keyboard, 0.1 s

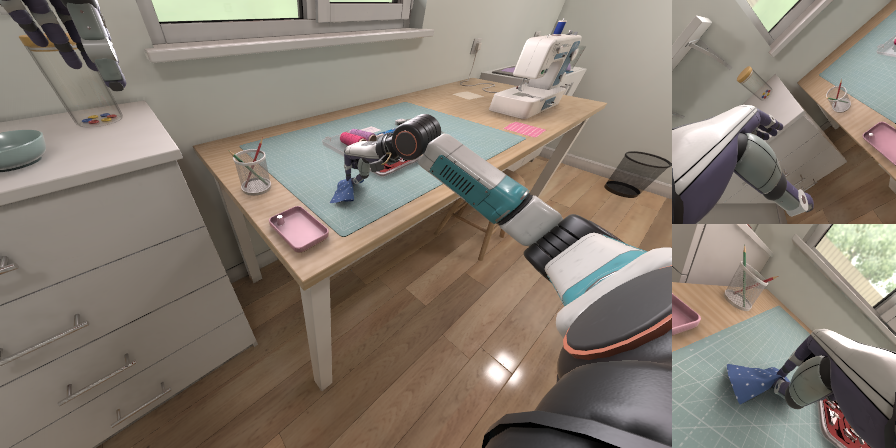R 41 352 590, -19 96 21, -65 -28 71, 0, tips 15 41 121, 17 55 121, 7 32 70, -8 29 64, -17 31 56. L -229 45 297, 0 100 0, 61 0 -79, 93, tips 15 10 122, 21 -103 119, 4 -105 123, -13 -106 119, -28 -102 98. Camera 1179, 0 65 76, 100 0 0

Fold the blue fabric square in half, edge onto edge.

R> d5 f3 s3 i2 q1 j2 thumb 0 1 0
